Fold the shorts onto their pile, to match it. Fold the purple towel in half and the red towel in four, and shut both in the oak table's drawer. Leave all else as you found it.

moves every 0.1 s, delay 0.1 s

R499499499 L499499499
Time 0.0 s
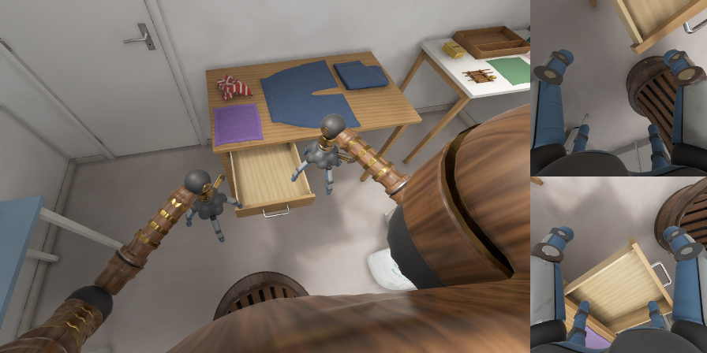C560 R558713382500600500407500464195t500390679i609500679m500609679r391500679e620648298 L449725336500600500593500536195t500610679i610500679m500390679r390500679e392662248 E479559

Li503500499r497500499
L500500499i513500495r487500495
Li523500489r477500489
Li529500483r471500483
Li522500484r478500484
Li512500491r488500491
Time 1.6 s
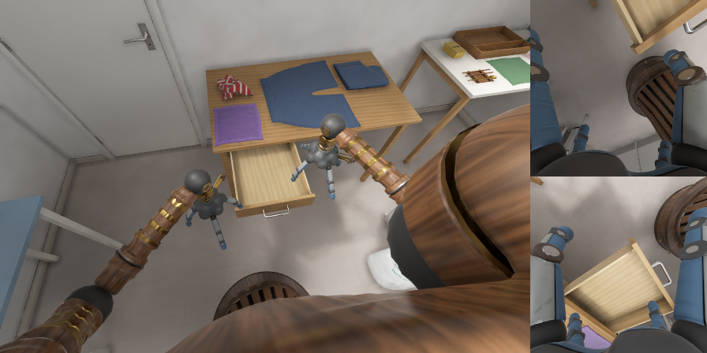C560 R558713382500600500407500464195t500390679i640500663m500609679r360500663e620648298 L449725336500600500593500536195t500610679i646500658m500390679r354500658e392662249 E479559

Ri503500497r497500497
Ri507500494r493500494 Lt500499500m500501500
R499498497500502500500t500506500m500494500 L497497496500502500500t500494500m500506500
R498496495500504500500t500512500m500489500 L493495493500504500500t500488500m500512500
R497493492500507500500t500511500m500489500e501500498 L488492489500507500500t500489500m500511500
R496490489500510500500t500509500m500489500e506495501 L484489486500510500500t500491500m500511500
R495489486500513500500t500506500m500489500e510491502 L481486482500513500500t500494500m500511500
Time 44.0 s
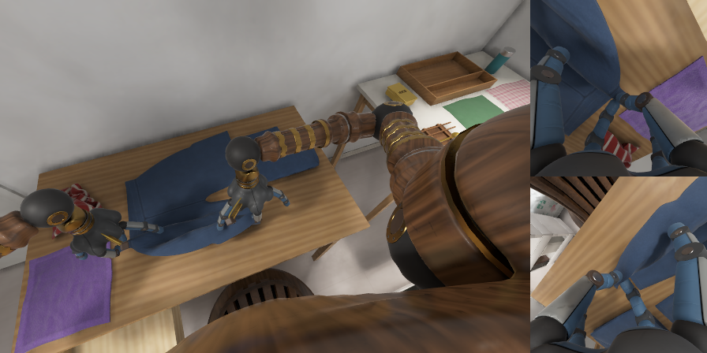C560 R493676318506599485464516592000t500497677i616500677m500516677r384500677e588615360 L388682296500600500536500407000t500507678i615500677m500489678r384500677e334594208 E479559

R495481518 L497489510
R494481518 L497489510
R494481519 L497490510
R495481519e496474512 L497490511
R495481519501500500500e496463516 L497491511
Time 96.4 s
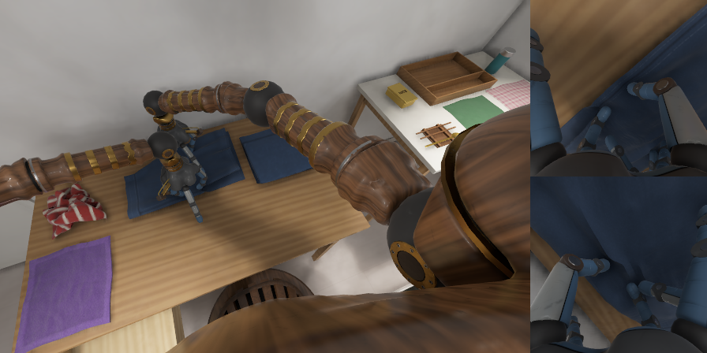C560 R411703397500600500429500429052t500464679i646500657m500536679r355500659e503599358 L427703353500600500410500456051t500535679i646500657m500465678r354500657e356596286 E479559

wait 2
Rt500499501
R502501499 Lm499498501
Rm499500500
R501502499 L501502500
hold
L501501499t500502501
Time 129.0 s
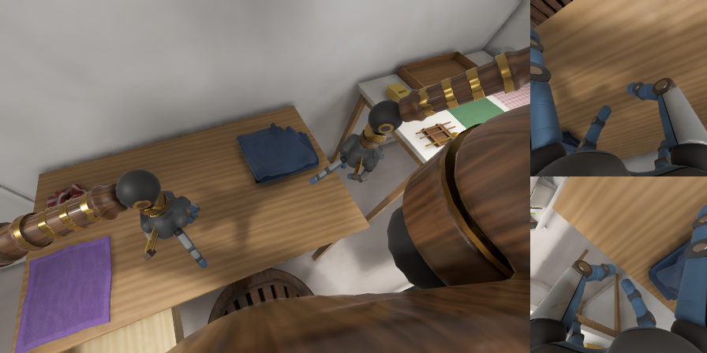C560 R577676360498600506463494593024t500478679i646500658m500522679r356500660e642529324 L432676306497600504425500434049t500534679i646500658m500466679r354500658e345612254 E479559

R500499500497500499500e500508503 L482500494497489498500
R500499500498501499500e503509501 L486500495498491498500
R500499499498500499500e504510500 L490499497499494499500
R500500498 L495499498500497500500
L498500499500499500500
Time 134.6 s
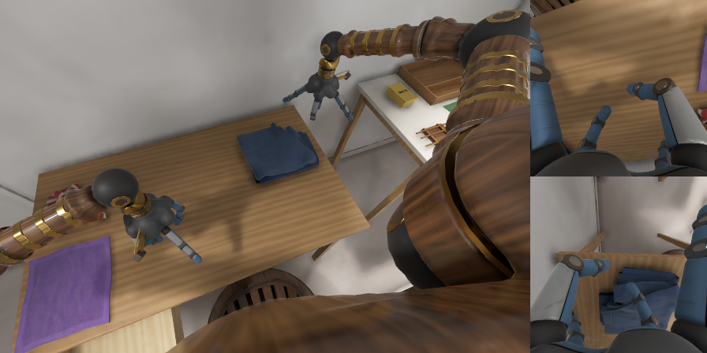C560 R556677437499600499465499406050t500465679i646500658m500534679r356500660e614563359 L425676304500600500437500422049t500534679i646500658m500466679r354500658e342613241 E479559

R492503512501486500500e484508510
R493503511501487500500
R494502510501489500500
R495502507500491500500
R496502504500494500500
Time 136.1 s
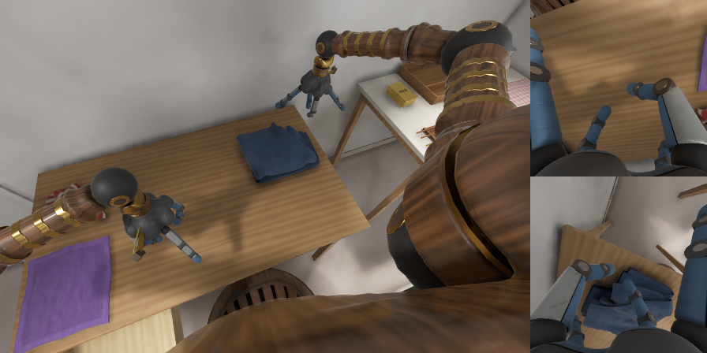C560 R550679440493600498501498400024t500479679i646500658m500522679r358500661e609568362 L425675304500600500437500422049t500534679i646500658m500466679r354500658e342613241 E479559

R491500484498492508500t500514492i497500502m500478487r499500499e509508493
R489500484498492508500t500504500i500500499m500496500r496500496
R489501483498492507500t500507497i499500501m500490495r497500497
R488503481498492507500t500515490i495500505m500479485r500500499
R487502482499494506500t500498503i501500499m500504504r495500495
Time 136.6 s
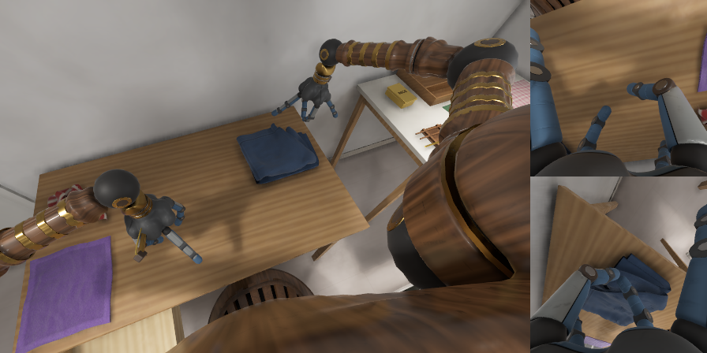C560 R544681432480598493517496402000t500491675i645500658m500507674r359500662e615574358 L425677304500600500437500422049t500534679i646500658m500466679r354500658e342613241 E479559

R486506482499496504500t500498502i496500503m500502502r499500499e501507499
R485511482t500495503i504500496m500508505r492500493
R486514483t500502499i502500498m500497499r493500494
R488513486t500512493i497500503m500484490r497500497
R492510490t500502499i501500499m500498499r496500496
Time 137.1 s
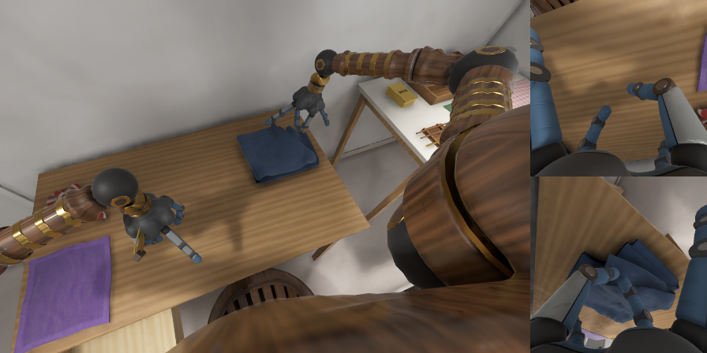C560 R536686423476597490523496403000t500490677i644500659m500509676r358500661e617577356 L425675304500600500437500422049t500534679i646500658m500466679r354500658e342613241 E479559

R496504494t500496503i502500498m500506504r495500496
R498500497t500495503m500507504
Rt500498502m500504503r495500496
Rm500501501
hold
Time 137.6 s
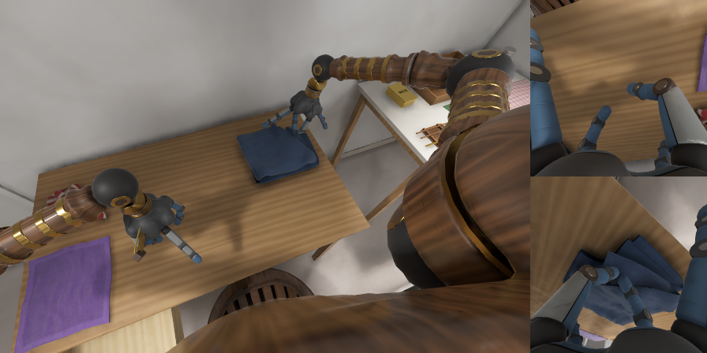C560 R535688421476597490522496403006t500487679i646500658m500513679r354500658e617579356 L425676304500600500437500422049t500534679i646500658m500466679r354500658e342613241 E479559

R499501499r499500499
R499502498
R498504498501499500500
R497505498
R497506497
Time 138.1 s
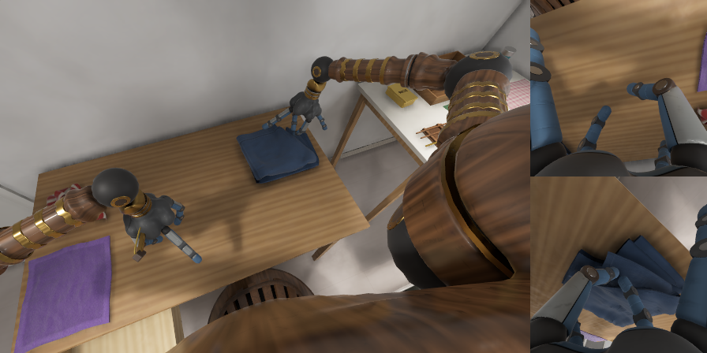C560 R534690421476597491523497403005t500488679i646500657m500513679r356500659e616580356 L425676304500600500437500422049t500534679i646500658m500466679r354500658e342613241 E479559

R497506498e494504503
R497506498e494504503
R497507498e495505502
R498507498e495507502
R498506498m500501500e495507502
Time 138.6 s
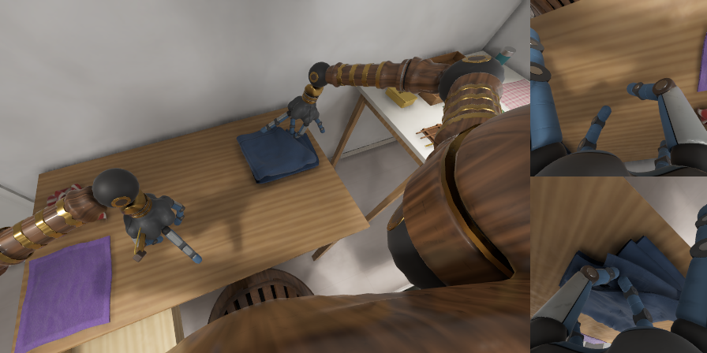C560 R533694420476597491523497403005t500488679i646500657m500512679r356500659e615582357 L425676304500600500437500422049t500534679i646500658m500466679r354500658e342613241 E479559

R498505498t500499500e495506502
R498504498e496503502
hold
hold
Rm500502500
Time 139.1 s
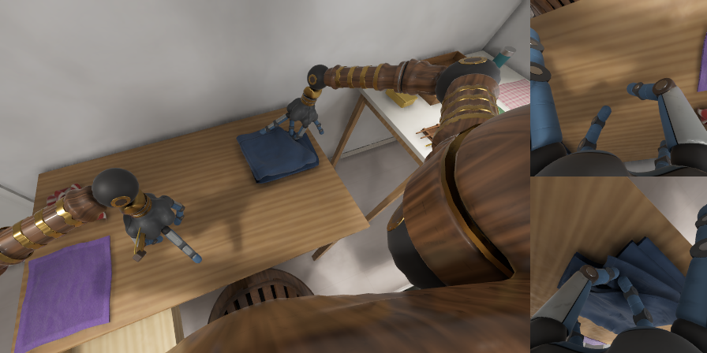C560 R532696420476597491523497403005t500487679i646500657m500512678r356500659e614583357 L425676304500600500437500422049t500534679i646500658m500466679r354500658e342613241 E479559

hold
Rm500502501
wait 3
R501500499
R502500500m500502501
R503500500
R503501500
R504501501500500501500
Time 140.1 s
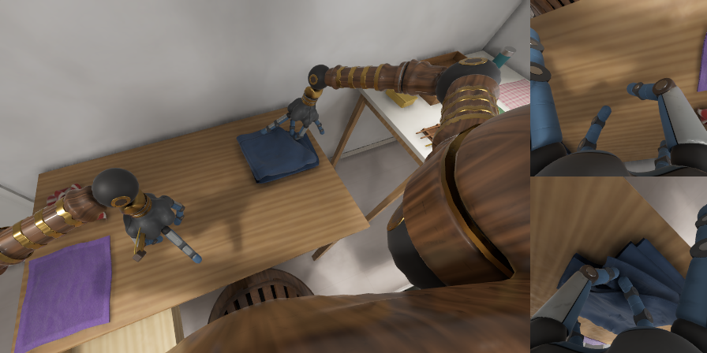C560 R533696420476597491523497403006t500487679i646500657m500513679r356500659e614584357 L425676304500600500437500422049t500534679i646500658m500466679r354500658e342613241 E479559

R505501502m501501501
R506501502
R506501501
R505500501
R505500502m501499500
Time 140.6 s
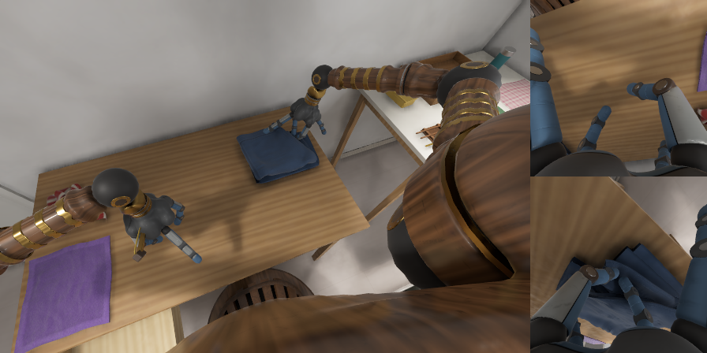C560 R536697421475596491523497403007t500487679i646500657m500514680r356500659e615585356 L425676304500600500437500422049t500534679i646500658m500466679r354500658e342613241 E479559

R505501502
R505501501
R505500501
R505500501m502499499
R504501501
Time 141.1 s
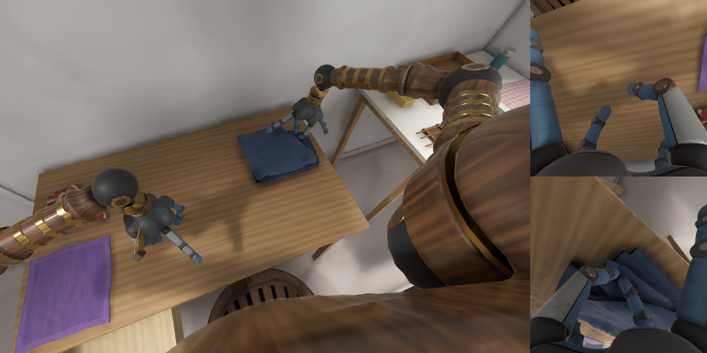C560 R538697422475596491523497403006t500487679i646500657m499514680r356500659e616586355 L425676304500600500437500422049t500534679i646500658m500466679r354500658e342613241 E479559

R503500501m503499499
Rt500499501e496498503
hold
hold
hold
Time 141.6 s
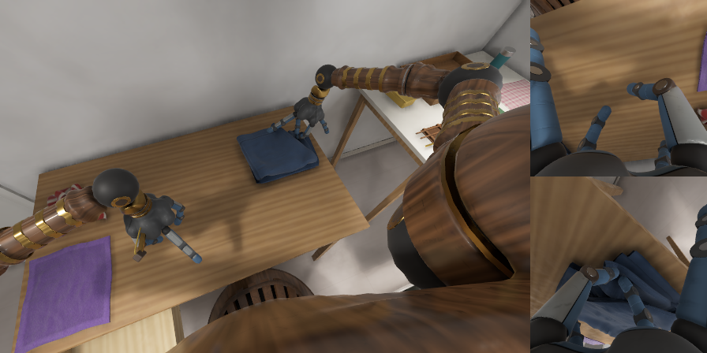C560 R539698423475596491523497403005t500487679i646500657m500512679r356500659e616585356 L425676304500600500437500422049t500534679i646500658m500466679r354500658e342613241 E479559

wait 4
Rt500499500
Rm501500501
hold
hold
R501500499
R503500500500501499500t500499500m500501500
R504500501
R505500501
R505500501
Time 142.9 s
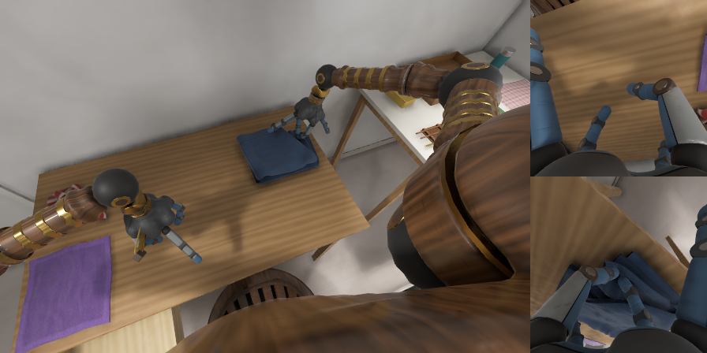C560 R540698423476597491522496403006t500487678i646500657m499513679r356500659e616585356 L425676304500600500437500422049t500534679i646500658m500466679r354500658e342613241 E479559

R506500501t500499501
R506500501m502500499
R506500501
R506501501
R506501501m503500500
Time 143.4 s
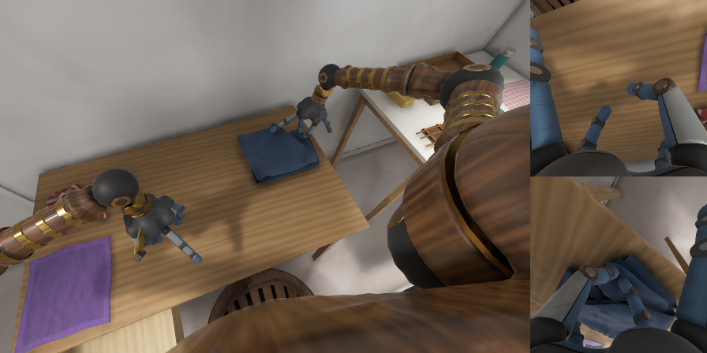C560 R543698424476597491522496403007t500487679i646500657m499513679r356500659e617586355 L425676304500600500437500422049t500534679i646500658m500466679r354500658e342613241 E479559

R505500501
R505500500
R503501500
R502500500
Rm503500501
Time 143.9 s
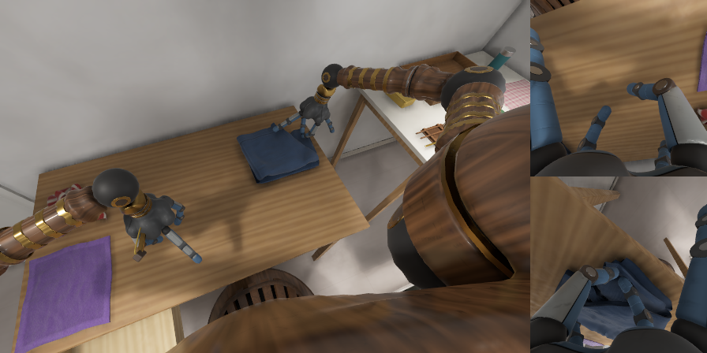C560 R546699425476597491522496403006t500487679i646500657m499513678r356500659e618587354 L425676304500600500437500422049t500534679i646500658m500466679r354500658e342613241 E479559

R500500499
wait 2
Rm504500500
hold
R500497500t500500501
R501492500
R502485501e500490502
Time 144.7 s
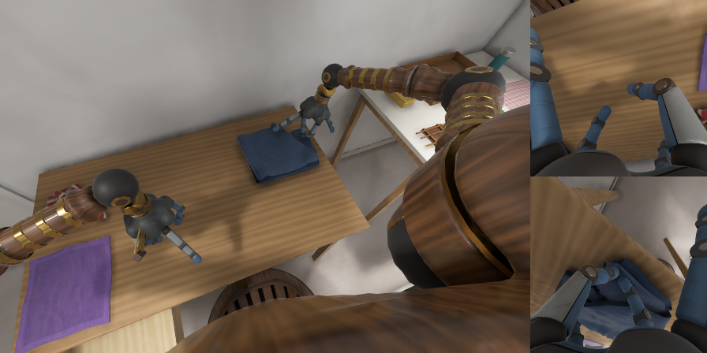C560 R546698425476597491522496403006t500487679i646500657m500513679r356500659e618586354 L425676304500600500437500422049t500534679i646500658m500466679r354500658e342613241 E479559

R502479504e499486504
R503475508501504497500t500500499m500499499
R503474511501509493500
R504475515501512491500m500498499
R504479517501512491500m500497499
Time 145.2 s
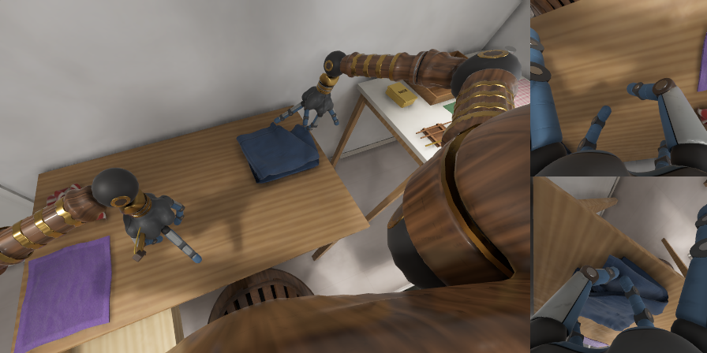C560 R548687429480598493515496401008t500487679i646500657m501514680r356500659e618577355 L425675304500600500437500422049t500534679i646500658m500466679r354500658e342613241 E479559

R504483516501510492500m499499499e482482513
R503488513501507494500m498500500
R502493508500504496500
R501497502
hold
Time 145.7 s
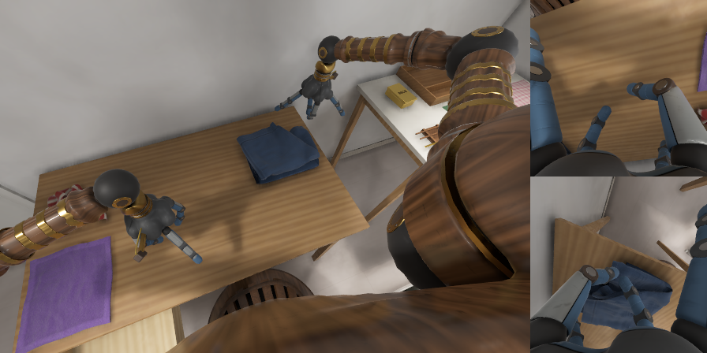C560 R550681437492600496498496400006t500487679i646500657m500512679r356500659e612570360 L425677304500600500437500422049t500534679i646500658m500466679r354500658e342613241 E479559

R500499499
hold
hold
R498499498500503500500
R497498497500507500500
R496497497500510500500
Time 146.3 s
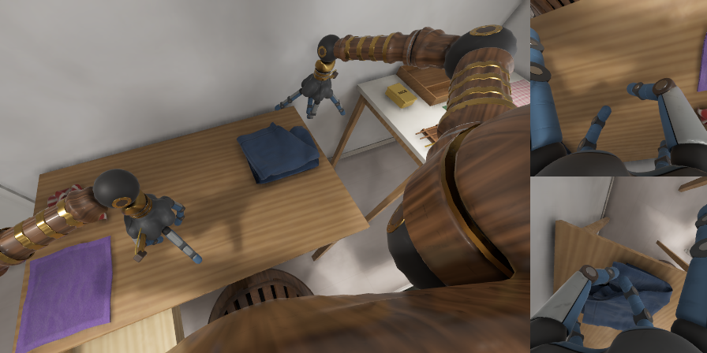C560 R550681437492600496497496400006t500487679i646500657m500513679r356500659e611570361 L425677304500600500437500422049t500534679i646500658m500466679r354500658e342613241 E479559

R495497497499512500500
R494497497498515499500e492498505
R493497496498516499500e492496505
R492496496499517499500e493495504
R492496496499517500500
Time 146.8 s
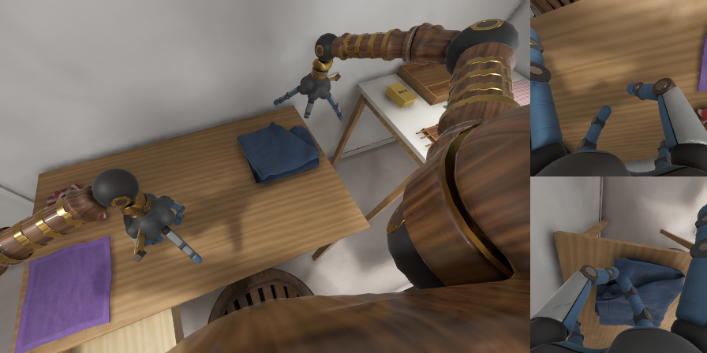C560 R547679436492600496472494404006t500487679i646500657m500513679r356500659e610567361 L425676304500600500437500422049t500534679i646500658m500466679r354500658e342613241 E479559

R492497496498517500500
R493498496498517499500
R493497497499516499500e493496505
R493497496499516500500
R493497496498517500500
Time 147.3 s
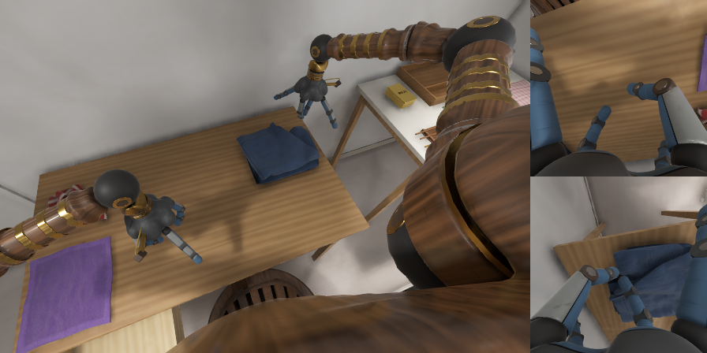C560 R543678435492600496442492419006t500487679i646500657m500513679r356500659e608565362 L425676304500600500437500422049t500534679i646500658m500466679r354500658e342613241 E479559

R493497496498517499500
R492499496498517499500
R492498496498517500500e493499504
R493498496499516500500e493497504
R493499497499516499500e493497503
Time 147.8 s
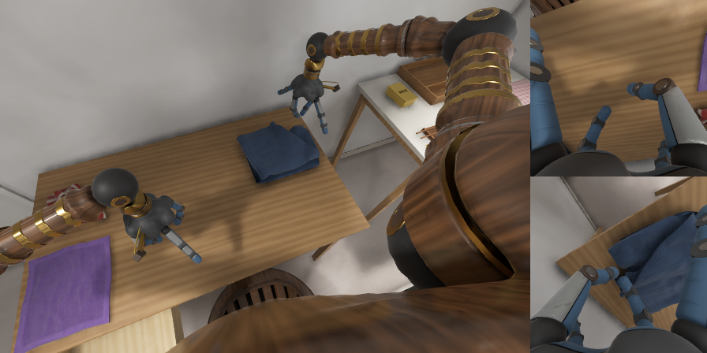C560 R539677433491600495419490443006t500487679i646500657m500513679r356500659e607564363 L425676304500600500437500422049t500534679i646500658m500466679r354500658e342613241 E479559

R493499496498517499500e492500504
R493498497498517499500e492500504
R493499497498516499500e492501504
R493499496498516500500e492499504
R493499496498517500500
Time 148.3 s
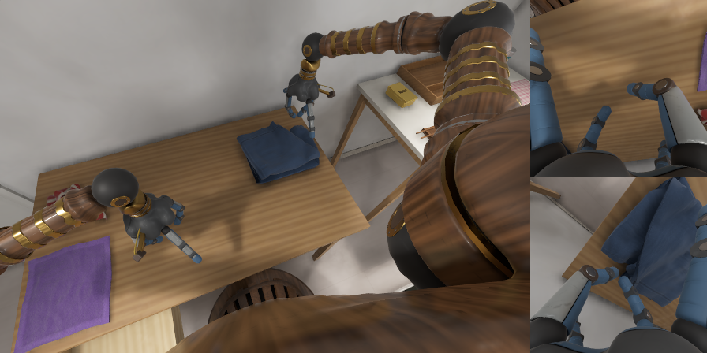C560 R536677432492600495405491471006t500487679i646500657m500513679r356500659e604561365 L425676304500600500437500422049t500534679i646500658m500466679r354500658e342613241 E479559

R493499497498517499500
R493499497498517499500
R494500497498517499500
R493500497498516500500e492500504
R493501497498516500500
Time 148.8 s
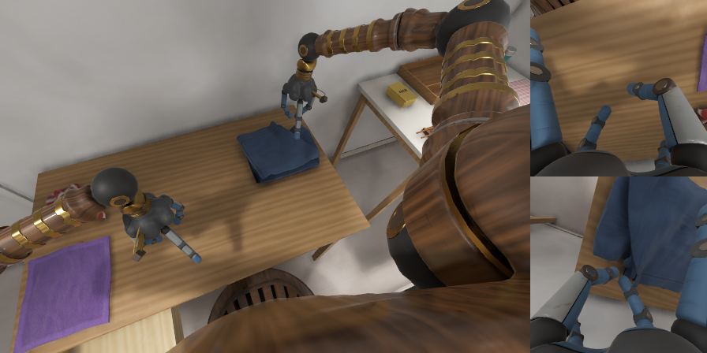C560 R532677431491599494400491505006t500487679i646500657m500513679r356500659e602559366 L425675304500600500437500422049t500534679i646500658m500466679r354500658e342613241 E479559

R494501497498517499500
R494502497498517499500
R493500498499516499500
R493501497499516499500e491500504
R492501497498517500500e490498504
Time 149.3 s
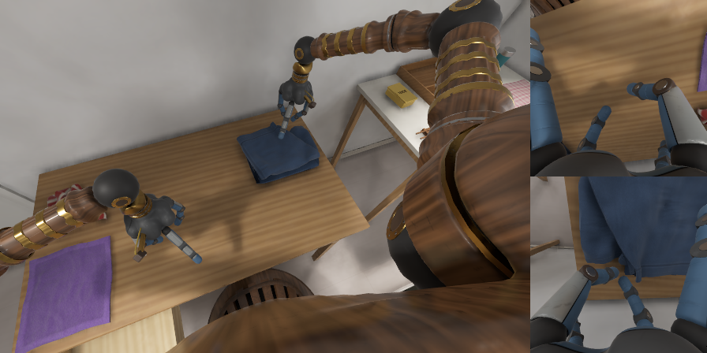C560 R528679430490599493407494536006t500487679i646500657m500513679r356500659e599560367 L425676303500600500437500422049t500534679i646500658m500466679r354500658e342613241 E479559

R492502496498517500500
R493502496498517499500
R492503496498516499500
R492505496499513500500
R492507496499509500500
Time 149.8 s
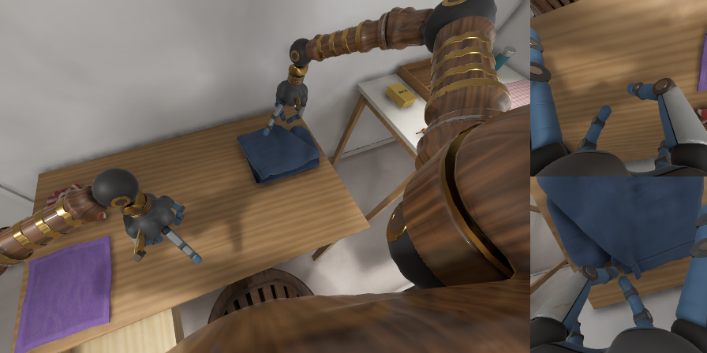C560 R524680428489599493424497564006t500487679i646500657m500513679r356500659e595558368 L425676304500600500437500422049t500534679i646500658m500466679r354500658e342613241 E479559

R494510497499505500500
R495511497e491510504
R498507498e493506503
hold
hold
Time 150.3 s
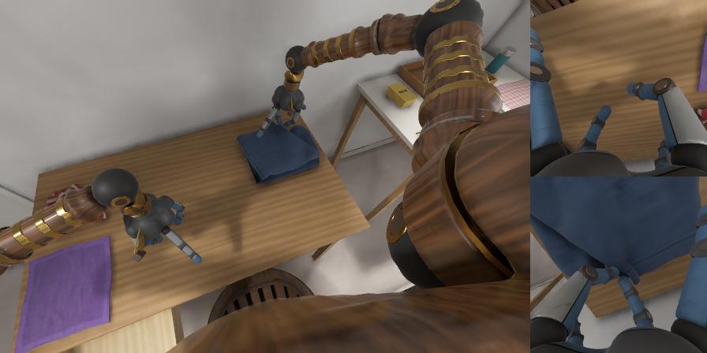C560 R521685427489599492430498571006t500487679i646500657m500513679r356500659e593561369 L425676303500600500437500422049t500534679i646500658m500466679r354500658e342613241 E479559

R500499498
hold
hold
R500501499
R500503499501500500500
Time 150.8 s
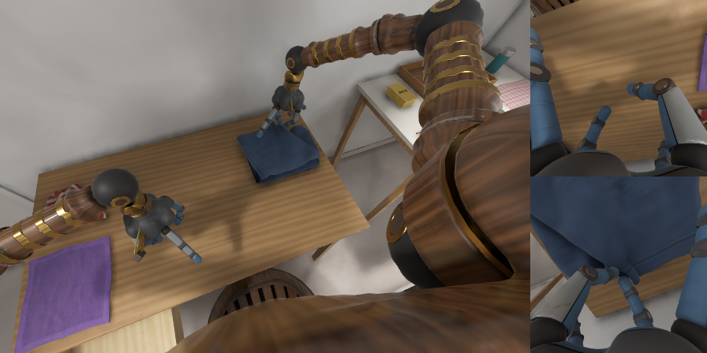C560 R521685427489599492430497571006t500487679i646500657m500513679r356500659e593561369 L425676304500600500437500422049t500534679i646500658m500466679r354500658e342613241 E479559

R501504499
R501503499
R501503499
R500503499500499501500
R500502499
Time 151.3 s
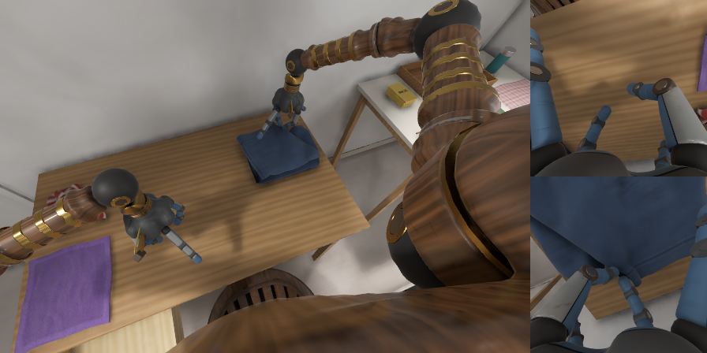C560 R521688427489599493430497571006t500487679i646500657m500513679r356500659e593562370 L425676304500600500437500422049t500534679i646500658m500466679r354500658e342613241 E479559

R500500499501500500500
hold
hold
hold
R501499499
R503500499
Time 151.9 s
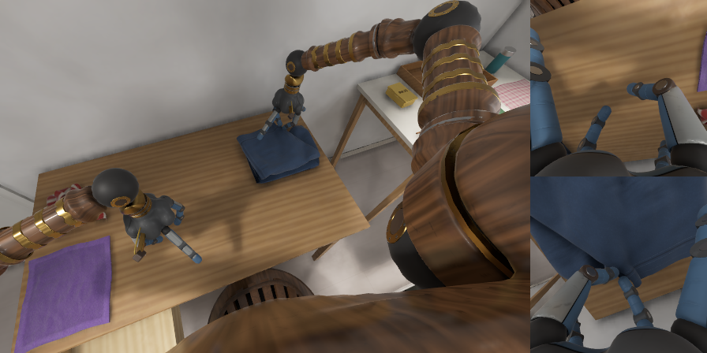C560 R521688427488599494429496571006t500487679i646500657m500513679r356500659e593563369 L425676304500600500437500422049t500534679i646500658m500466679r354500658e342613241 E479559

R504500499499500500500
R505500499
R506500500
R507501500
R507500500500501500500
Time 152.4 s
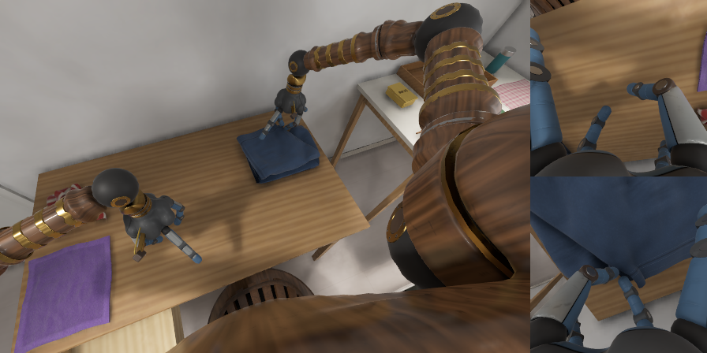C560 R524689427488599493429497571006t500487679i646500657m500513679r356500659e595564369 L425676304500600500437500422049t500534679i646500658m500466679r354500658e342613241 E479559

R507500499
R506499499500500500500
R506499499e500501500
R506499500e499500501
R506499500
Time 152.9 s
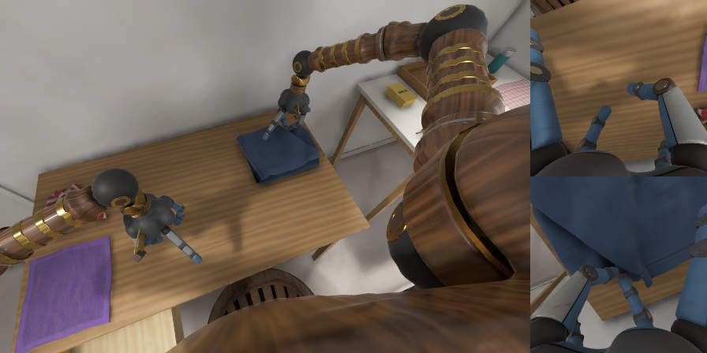C560 R527689428488599493430497571006t500487679i646500657m500513679r356500659e597564368 L425676304500600500437500422049t500534679i646500658m500466679r354500658e342613241 E479559

R504500499
R503499499
hold
hold
hold
R497499500
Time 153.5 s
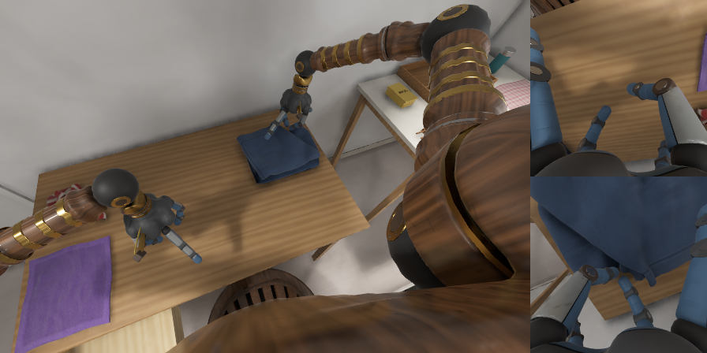C560 R529689428488599493430497571006t500487679i646500657m500513679r356500659e598564368 L425676304500600500437500422049t500534679i646500658m500466679r354500658e342613241 E479559

R494498501
R491497502
R490497502
R489498502
R489498502
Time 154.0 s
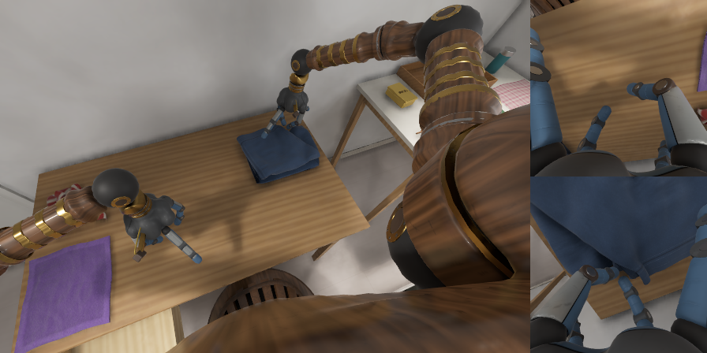C560 R525689429488599492430497571006t500487679i646500657m500513679r356500659e595565369 L425676304500600500437500422049t500534679i646500658m500466679r354500658e342613241 E479559

R491498502
R493499501
R494503501
R496506500e491506503
R498507499
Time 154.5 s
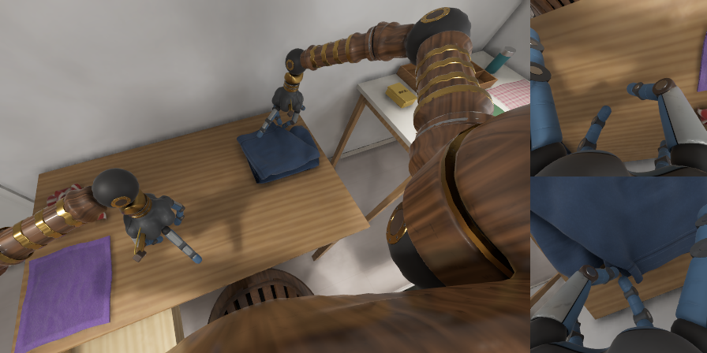C560 R521690431488599492430497571006t500487679i646500657m500513679r356500659e591566370 L425676304500600500437500422049t500534679i646500658m500466679r354500658e342613241 E479559

R499505499
R500503499
hold
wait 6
R501499499
R503499499
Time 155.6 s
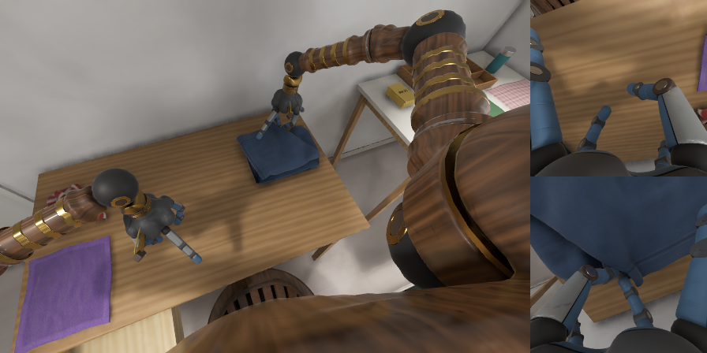C560 R520692431488599493430497571006t500487679i646500657m500513679r356500659e590567370 L425676303500600500437500422049t500534679i646500658m500466679r354500658e342613241 E479559

R505499500
R506500500501500500500
R506500500
R507499500
R508499500
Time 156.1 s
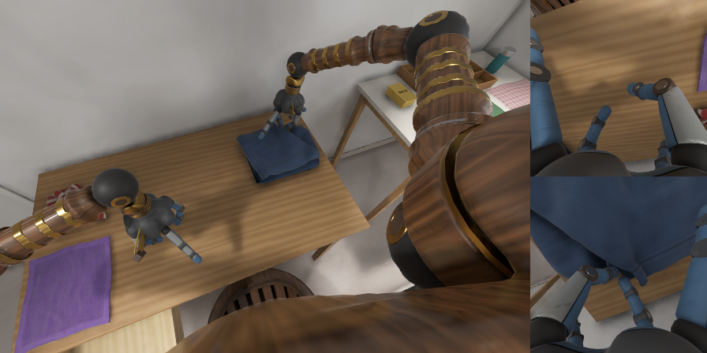C560 R523692431488599493430496571006t500487679i646500657m500513679r356500659e592567370 L425676303500600500437500422049t500534679i646500658m500466679r354500658e342613241 E479559

R508500500
R507500500
R507499500
R507499499e500501500
R506499499e498500501
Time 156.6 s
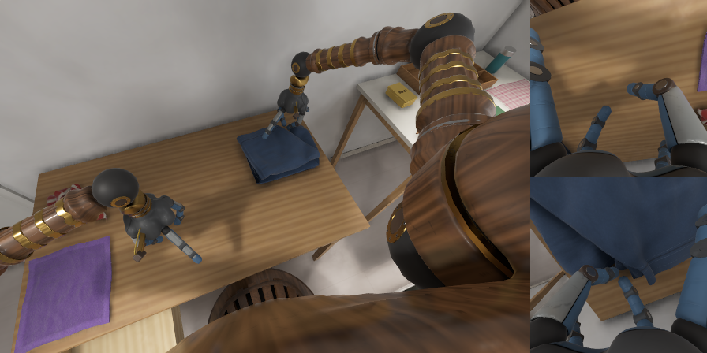C560 R527692432488599493430496571006t500487679i646500657m500513679r356500659e594568369 L425676303500600500437500422049t500534679i646500658m500466679r354500658e342613241 E479559

R505499499
R504499499
hold
hold
hold
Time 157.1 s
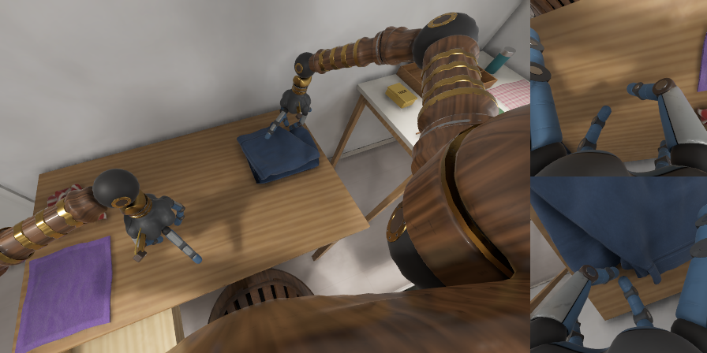C560 R529693432488599493430496571006t500487679i646500657m500513679r356500659e596568368 L425676304500600500437500422049t500534679i646500658m500466679r354500658e342613241 E479559

hold
R500490497500500499500t500494500m500506500 L495499497500498500500t500497499m500504499
R499480496501501498500t500489500m500511500 L489499494500496500500t500490496i497500503m500515494r503500502
R498471494501502498500t500485500m500516500 L482500491501493500500t500497499i499500500m500504498r501500500
R497467491501502497500t500488500m500514500e497472500 L477500489501491500500t500491496i497500502m500513494r503500503
R495474487501502497500 L472500486500490500500t500503502i502500498m500495503r497500498
